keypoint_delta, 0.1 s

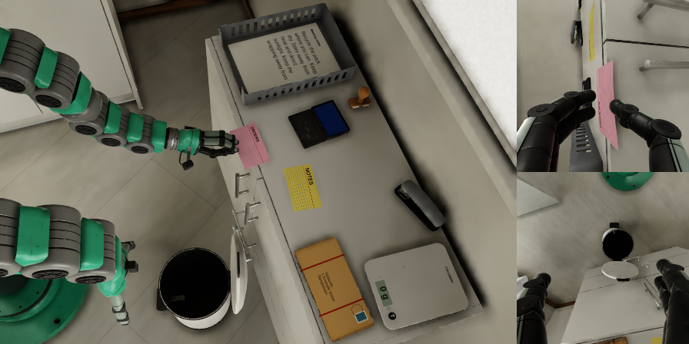R -220 940 176, 0 100 0, -10 0 99, 126, tips 0 -75 146, 12 74 147, -12 74 147. L -15 1105 568, 96 28 0, -28 96 0, 16, tips 0 17 144, 12 -17 146, -12 -17 146. Camera 1943, 5 91 41, 100 -5 0

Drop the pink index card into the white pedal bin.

L510515504499503499502488500t500504502i500496501m500496501
